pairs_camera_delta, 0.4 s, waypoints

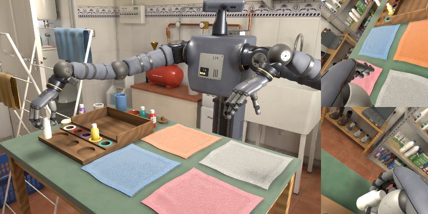R -442 68 1054, 0 95 32, -66 24 -71, 24, tips 15 27 124, 21 67 125, 4 67 125, -12 61 122, -28 63 109. L 281 19 937, 1 95 31, 98 -6 16, 96, tips 15 12 123, 21 -106 124, 4 -106 125, -13 -107 122, -28 -104 102. Base. Camera 507, -1 -95 -32

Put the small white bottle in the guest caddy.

R: position x=+27 y=-49 z=+150 rotation rx=+0.0 ry=+3.7 rz=+0.7 grip=-15 thumb thumb_x=+1 thumb_y=+15 thumb_z=-4 index index_x=-1 index_y=-10 index_z=-3 middle middle_x=+0 middle_y=-6 middle_z=-2 ring ring_x=+0 ring_y=+0 ring_z=+0 little little_x=+0 little_y=+1 little_z=+0 | L: position x=+0 y=-1 z=+1 rotation rx=-0.1 ry=+0.0 rz=+0.0 | base forward=+0 left=+0 turn_left=+0.0
